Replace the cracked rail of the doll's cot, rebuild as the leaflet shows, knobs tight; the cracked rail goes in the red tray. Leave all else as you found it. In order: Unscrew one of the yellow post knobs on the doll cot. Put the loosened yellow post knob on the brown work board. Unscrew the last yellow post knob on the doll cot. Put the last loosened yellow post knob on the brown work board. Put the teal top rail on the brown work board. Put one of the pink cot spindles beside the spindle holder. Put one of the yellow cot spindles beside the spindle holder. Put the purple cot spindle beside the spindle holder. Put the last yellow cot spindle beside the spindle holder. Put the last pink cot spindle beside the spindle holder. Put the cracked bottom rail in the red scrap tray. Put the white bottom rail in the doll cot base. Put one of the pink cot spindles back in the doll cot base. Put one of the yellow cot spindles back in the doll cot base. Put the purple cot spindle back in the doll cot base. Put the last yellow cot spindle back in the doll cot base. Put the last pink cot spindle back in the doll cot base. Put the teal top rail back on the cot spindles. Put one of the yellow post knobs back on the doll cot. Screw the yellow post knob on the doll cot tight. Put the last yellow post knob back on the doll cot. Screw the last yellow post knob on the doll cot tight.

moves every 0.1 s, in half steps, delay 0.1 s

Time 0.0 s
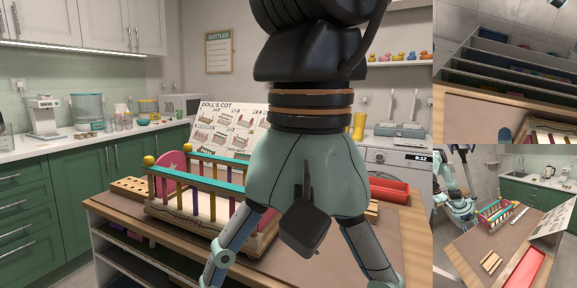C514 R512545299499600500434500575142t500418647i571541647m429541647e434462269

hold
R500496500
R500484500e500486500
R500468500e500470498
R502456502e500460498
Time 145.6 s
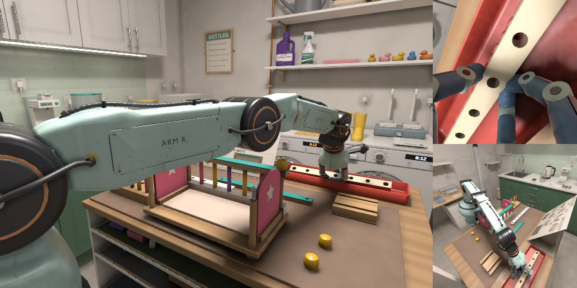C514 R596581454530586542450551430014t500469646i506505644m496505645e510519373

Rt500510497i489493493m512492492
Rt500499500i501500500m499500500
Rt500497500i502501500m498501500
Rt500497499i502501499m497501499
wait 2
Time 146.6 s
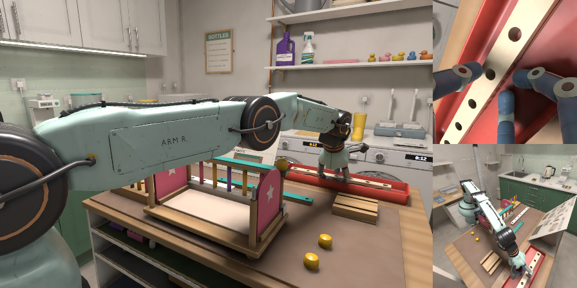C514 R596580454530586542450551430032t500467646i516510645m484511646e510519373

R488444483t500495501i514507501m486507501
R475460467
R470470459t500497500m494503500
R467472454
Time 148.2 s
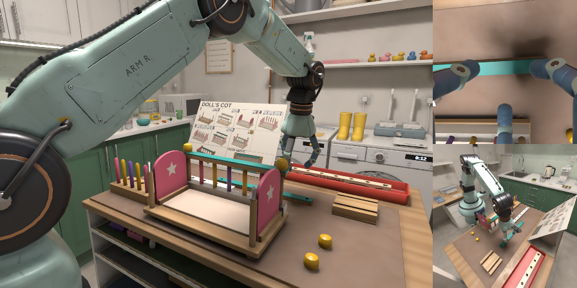C514 R549557427498600507544507410058t500463647i532518647m468519647e492469366

R398488527489414495500
R393488541494410497500
R390488548498410500500
R388486550500410502500
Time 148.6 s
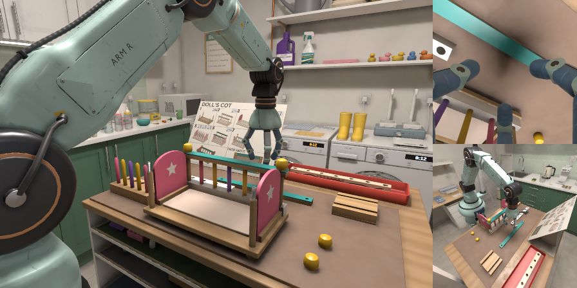C514 R527555434500600500590500456058t500463647i532518647m468519647e480462369

R390488548500414502500
R388488548500412500500
R390488546500412500500
R388486548500410502500
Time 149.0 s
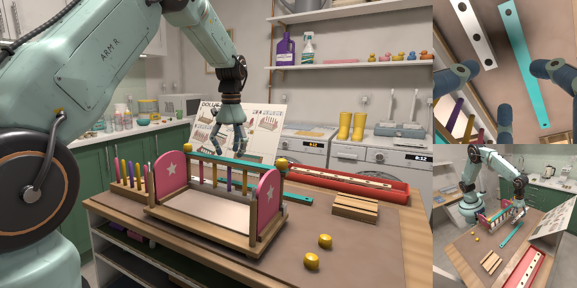C514 R503552444501600500598499520058t500463647i532518647m468519647e469458372

R390488548498410502500
R398496545500416502500
R420530535500434502500
R449566521500456500500
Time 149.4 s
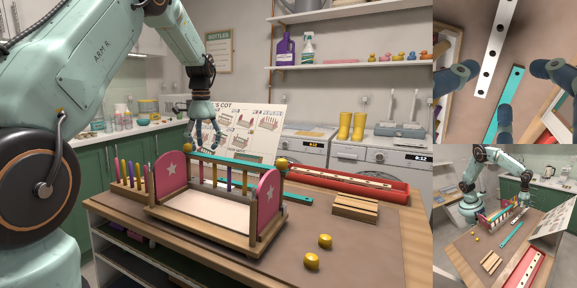C514 R480551454500600499566500575058t500463647i532518647m468519647e459458376

R477576510500478500500
R496564504
R502538500
R500512498
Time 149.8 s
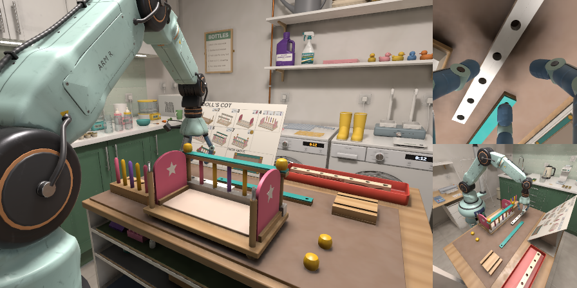C514 R476565456500600499555501584058t500463647i532518647m468519647e457463381

hold
hold
hold
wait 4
R500526502
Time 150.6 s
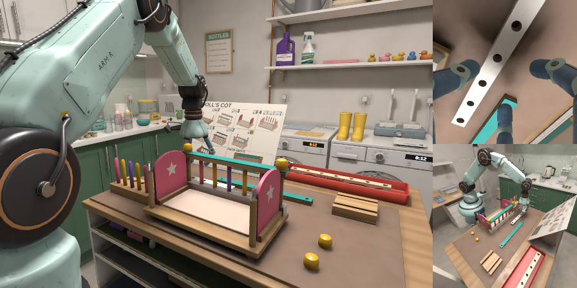C514 R476566456500600499555501584058t500463647i532518647m468519647e457464382

R500548504
R498550502500500502500
R498540502
R500534500
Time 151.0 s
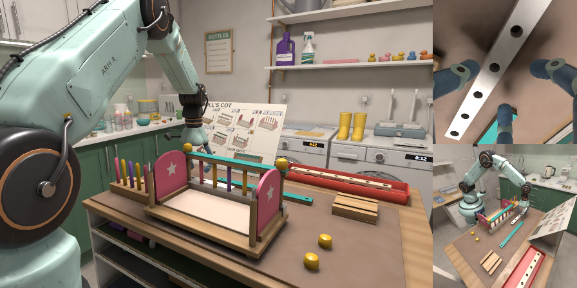C514 R475573456500600499555501584058t500463647i532518647m468519647e458467384

R500530500
R500518500
R500506500
hold
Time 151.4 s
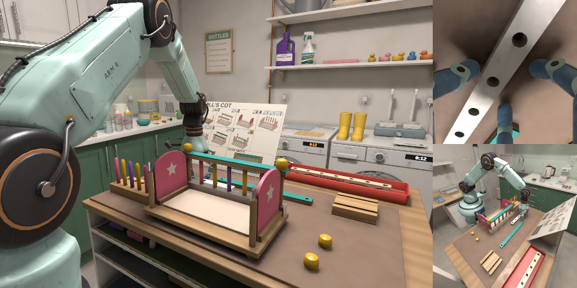C514 R475579456499600499555501584058t500463647i532518647m468519647e459470386

Rt500506500i495497500m505497500
hold
Rt500506500i495497500m505497500
Rt500500499i495497500m505497500
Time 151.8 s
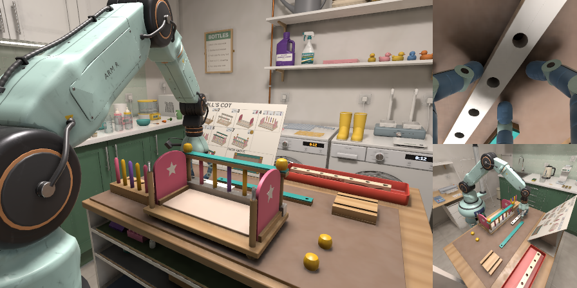C514 R475580456499600499555501583049t500467647i528516647m472516647e459470386

Ri495497500m505497500
Rt500499500i495497500m505497500
Ri495497500m505497500
Ri495497500m505497500
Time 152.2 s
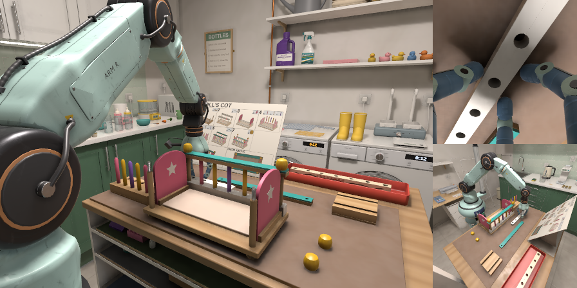C514 R475580456499600499555501583041t500467647i522513647m477513647e459470386

Ri495497500m505497500
Ri495497500m505497500
Rt500499500i495497500m505497500
Ri495497500m505497500
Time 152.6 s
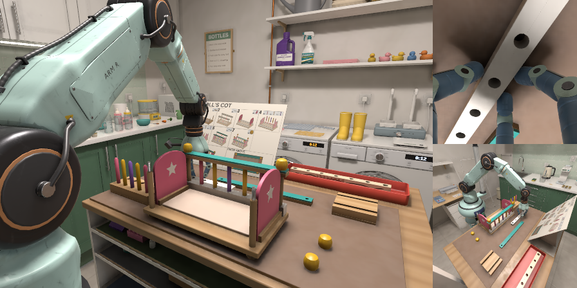C514 R475580456499600499555501583032t500467647i517509647m483510647e459470386

Ri495497500m505497500
Ri499499500m505497500
Ri500500499m506497499
Rm506496499
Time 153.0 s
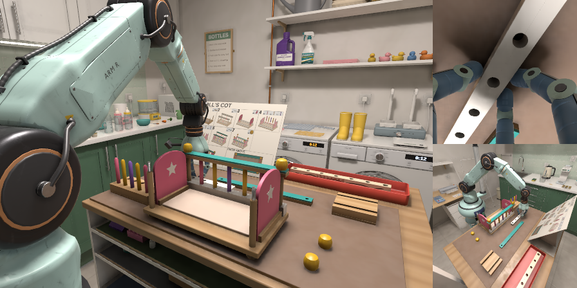C514 R475580456499600499555501583026t500466647i513507647m488507648e459470386

Rm506496499
Rm505496499
Rt500508498i492495496m509494494
Rt500523491i475486483m524485480
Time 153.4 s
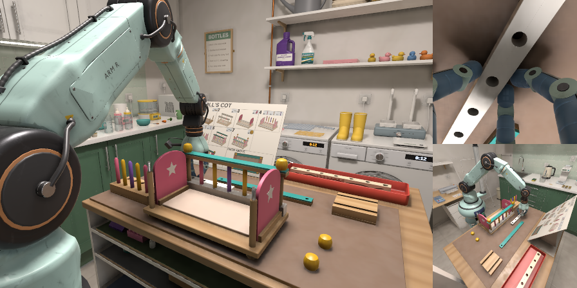C514 R475580456499600499555501584022t500466647i513507646m494505647e459470386

Rt500536482i465480467m534479463
Rt500538479i465480464m534477460
Rt500537480m534477460
hold
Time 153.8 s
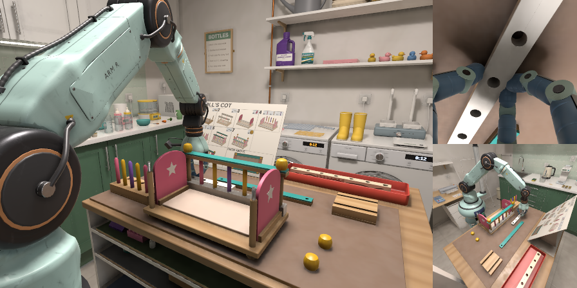C514 R475580456499600499555501584014t500470645i507505643m498505644e459470386

hold
hold
R500468500
R500432500
R500404498
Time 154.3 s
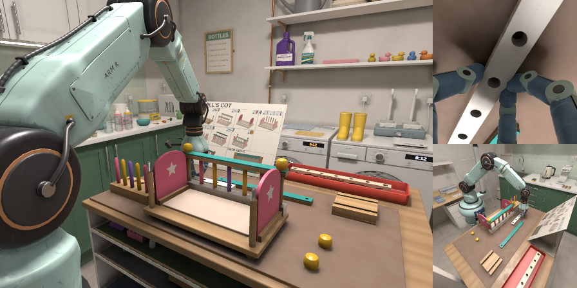C514 R475577456499600499555501583014t500470645i507505643m498505644e459469386

R501392494
R502386480
R504392464500502500500
R508398449
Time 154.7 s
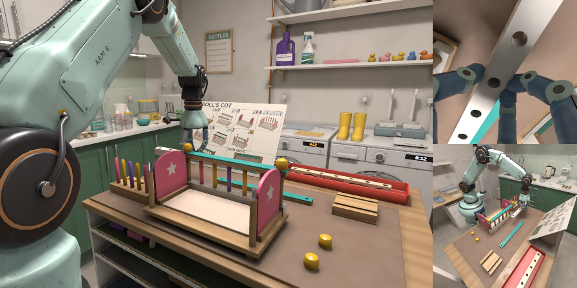C514 R476555454499600500555501584014t500470645i507505643m498505644e457459377

R509406437498502500500
R508416424498502500500
R509434415
R513468403498502500500
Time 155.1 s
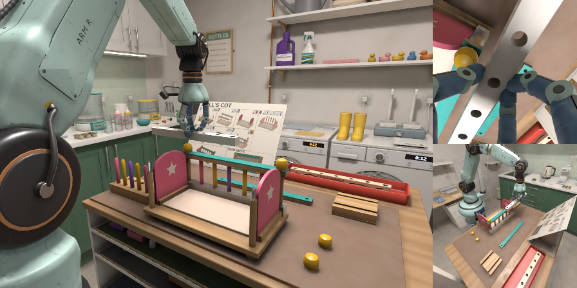C514 R477535441500600500556500583014t500470645i507505643m498505644e454446362

R514500391
R514510387498502500500
R515506385
R515504383498502500500
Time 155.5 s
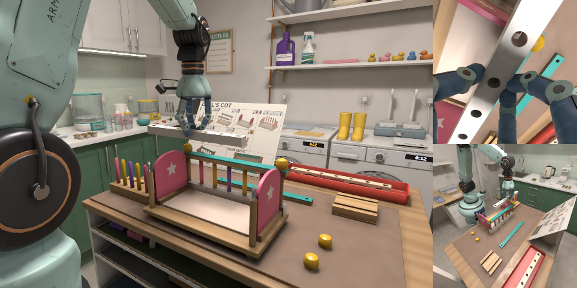C514 R480532418500600500557500582014t500470645i507505643m498505644e451437344

R515506385
R514508387498502500500
R512510393
R508524424
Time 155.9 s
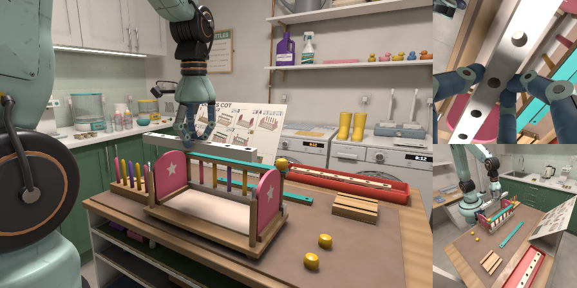C514 R483533393500600501558500581014t500470645i507505643m498505644e446432326

R505536458
R504528486
R502510496
hold
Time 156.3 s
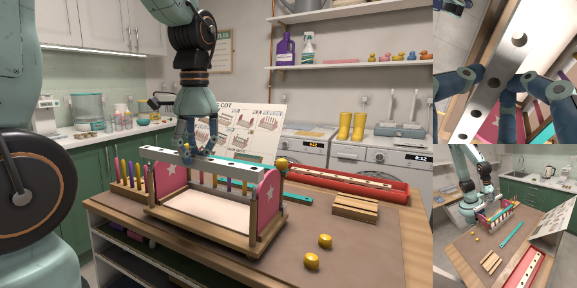C514 R484539382500600500559500581014t500470645i507505643m498505644e443431321

hold
R500508500498502502500
R500518502
R500522502498500502500
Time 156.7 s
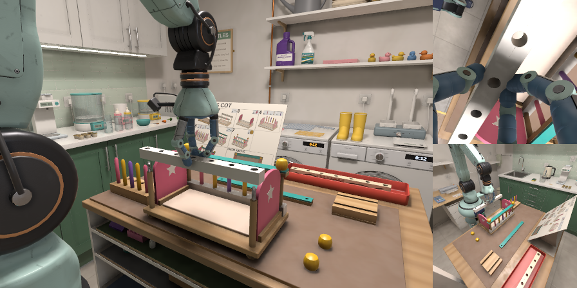C514 R484540382499600499559501581014t500470645i507505643m498505644e444431322

R498522500
R498526498
R500530500
R500520500
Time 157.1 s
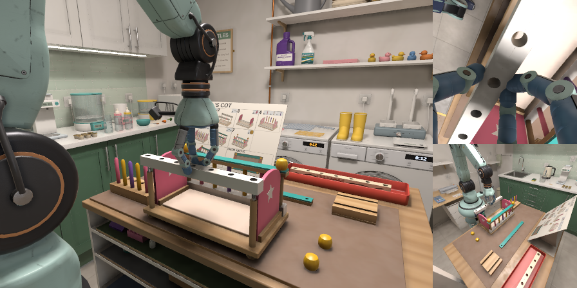C514 R484545382499600498559502581014t500470645i507505643m498505644e446432325

R500506500
hold
hold
hold
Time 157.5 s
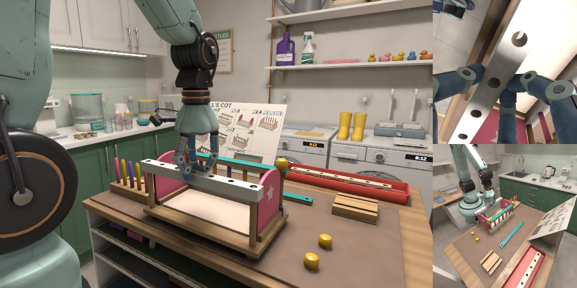C514 R484548382499600498559502581014t500470645i507505643m498505644e447432327

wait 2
R500502500
R500506502
R500506502
R500504502
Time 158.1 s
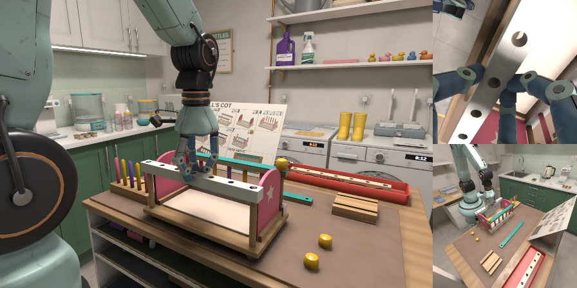C514 R484549382499600498559502581014t500470645i507505643m498505644e447432327

R500502500
R498502498
hold
R500502498t500535481
